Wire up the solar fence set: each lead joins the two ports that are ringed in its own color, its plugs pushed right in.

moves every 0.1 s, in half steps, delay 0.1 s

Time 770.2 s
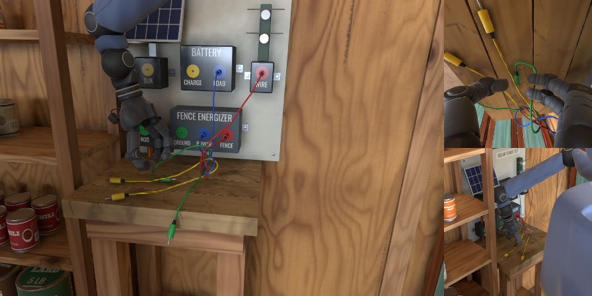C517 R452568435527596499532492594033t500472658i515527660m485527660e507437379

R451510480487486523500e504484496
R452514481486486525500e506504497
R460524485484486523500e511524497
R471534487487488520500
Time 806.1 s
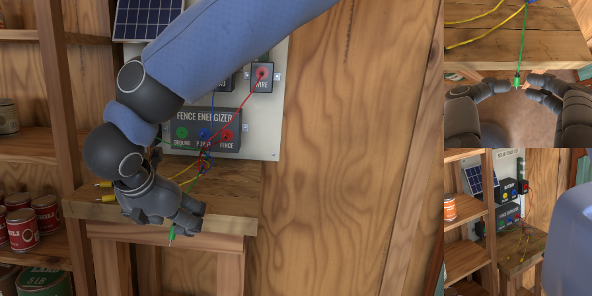C517 R472581385514577562597500477024t500477658i515523660m485524659e558448330

R502528521t500504498i500497499m500497499e526562453
R502524521t500499500i500500501m500499500e524554459
R501518517500500500500t500498501i500501501e517544467
R498508511m500500501e515534468
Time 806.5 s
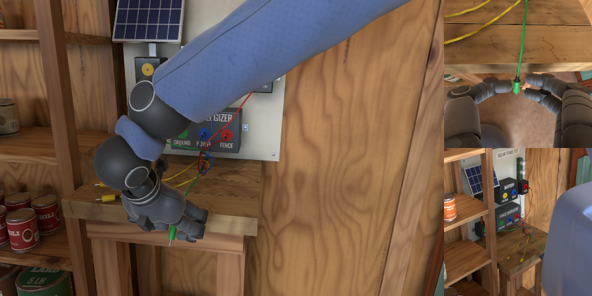C517 R473587390514578561597500477023t500477658i515522660m485523660e561459324

R497506506e514526472
Re509516478
hold
hold
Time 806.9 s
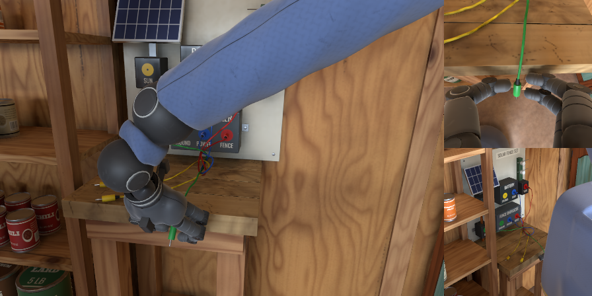C517 R473588390514578561597500477024t500476659i515523660m485522660e562463321

hold
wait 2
R496496502
hold
hold
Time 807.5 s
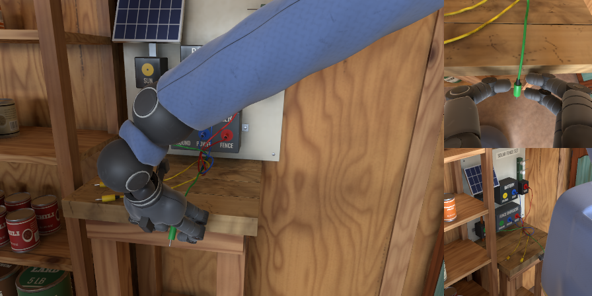C517 R473588391514578562597500477024t500476659i515523660m485522660e562463321

R497494497t500502500i500498500m500498500e508508483
R497492497t500506500i500495500m500495500e510514477
Ri500495500m500495500
Ri500495500m500495500
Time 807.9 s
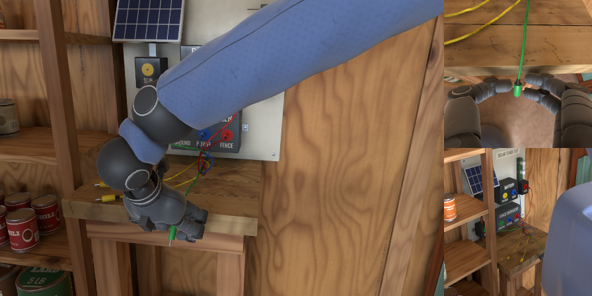C517 R473588390514578561597500477016t500481659i515519660m485519660e563464319

Rt500503500i500495500m500495500
Rt500503500i500495500m500495500
Rt500503500i500495500m500495500
Rt500498500i500495500m500500499
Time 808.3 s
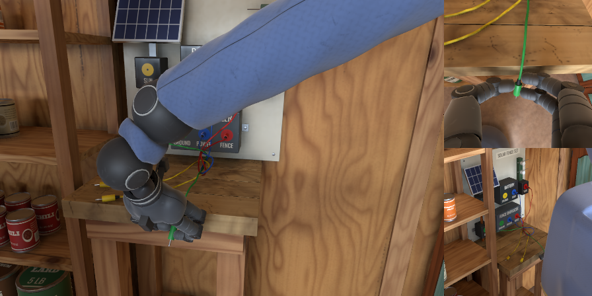C517 R473588390514578562597500477008t500483659i515514661m485514661e563464319

Ri500494499m500501499
Rt500503498i500497498m500497498
Rt500512494i500493495m500491496
Rt500518490i500489493m500486493
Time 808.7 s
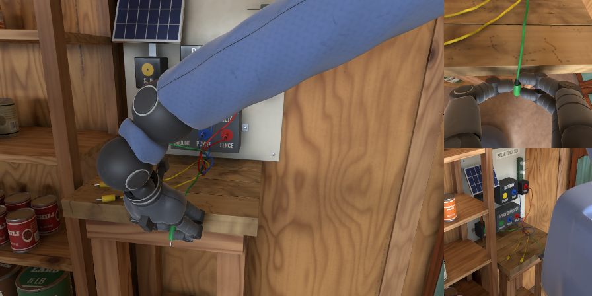C517 R473588390514578562597500477006t500483658i515511660m485513659e563464319

Rt500518489i500487492m500485492
Ri500486492
Rm500484492
hold
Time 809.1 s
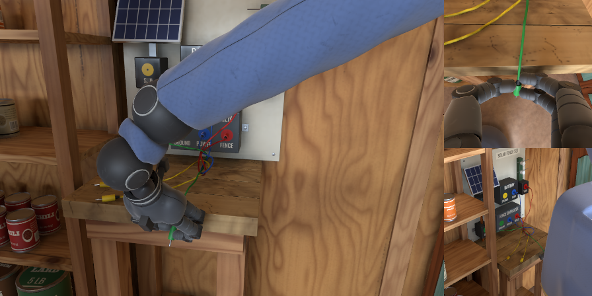C517 R473588390514578562597500477004t500485658i515511660m485513660e563464319

R497496500t500517489
R497484500e510508480
R496472499
R494462497497506500500
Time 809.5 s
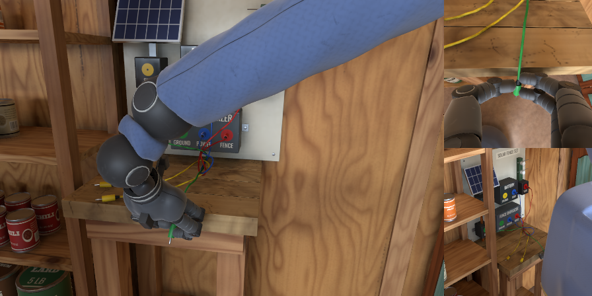C517 R473585390514578562597501477004t500485658i515511660m485513660e564465318

R494456500496514502500
R493454502494516500500
R494456503494518500500
R495460506493526502500
